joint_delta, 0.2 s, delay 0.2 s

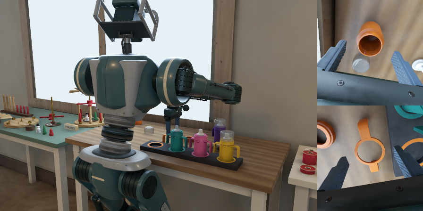R joints 76 23 -91 113 -105 89 -1, 353 -31 78, 0 1 -100, -100 -1 0, 82. L joints 83 41 -84 54 -95 87 -77, 594 371 125, 1 0 -100, -100 0 -1, 82. Torso joints 396. Base. Camera -850 -695 483, 83 52 -19, 53 -85 0

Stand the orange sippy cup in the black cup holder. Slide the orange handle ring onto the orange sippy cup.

R480497482485473480493500 L452486494477490443497500 B500500500
